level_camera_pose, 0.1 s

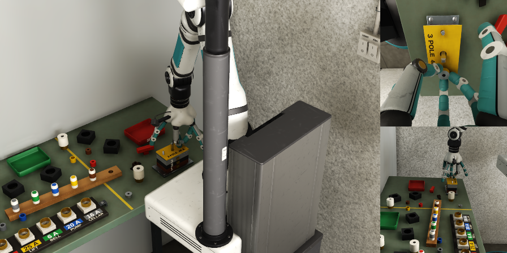R -46 1167 1587, 0 100 0, 28 0 96, 16, tips 0 -15 145, 89 -29 145, 10 13 145, -9 13 145, -92 -30 144. Base. Camera 1250, -1 57 82, 100 1 0
R489792647500600500528500596016t500500500i500500500m500500500r500500500l500500500 B500500500

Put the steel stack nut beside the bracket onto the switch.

R489792647500600500528500596018t500499500m500501500r500501500l498500499
